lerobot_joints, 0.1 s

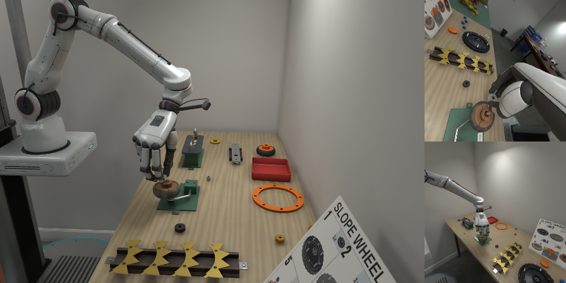R joints 12 26 99 -62 83 99, 560 -244 958, 1 0 -100, -44 -90 0, 19, tips 21 46 176, 34 87 179, 8 87 178, -14 61 80, -31 59 73. Torso joints 529. Base. Camera 744 -1102 1403, -3 93 -36, 100 4 1
{"j1.pos": 12.0, "j2.pos": 25.7, "j3.pos": 99.1, "j4.pos": -62.3, "j5.pos": 82.9, "j6.pos": 98.6, "grip.pos": 14, "thumb_x.pos": 20.9, "thumb_y.pos": 46.3, "thumb_z.pos": 176.3, "index_x.pos": 33.6, "index_y.pos": 87.0, "index_z.pos": 178.5, "middle_x.pos": 8.4, "middle_y.pos": 86.8, "middle_z.pos": 177.6, "ring_x.pos": -14.1, "ring_y.pos": 61.0, "ring_z.pos": 79.9, "little_x.pos": -31.3, "little_y.pos": 59.4, "little_z.pos": 72.9, "t1.pos": 528.5, "forward.pos": 0.0, "left.pos": 0.0, "turn_left.pos": 0.0}

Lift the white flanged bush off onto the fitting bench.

{"j1.pos": 16.4, "j2.pos": 30.0, "j3.pos": 95.9, "j4.pos": -62.1, "j5.pos": 81.8, "j6.pos": 99.8, "grip.pos": 3, "thumb_x.pos": 21.0, "thumb_y.pos": 55.3, "thumb_z.pos": 174.3, "index_x.pos": 33.0, "index_y.pos": 81.7, "index_z.pos": 176.9, "middle_x.pos": 8.4, "middle_y.pos": 83.8, "middle_z.pos": 176.6, "ring_x.pos": -14.2, "ring_y.pos": 61.4, "ring_z.pos": 79.7, "little_x.pos": -30.3, "little_y.pos": 59.4, "little_z.pos": 71.9, "t1.pos": 528.5, "forward.pos": -0.1, "left.pos": 0.2, "turn_left.pos": 0.0}
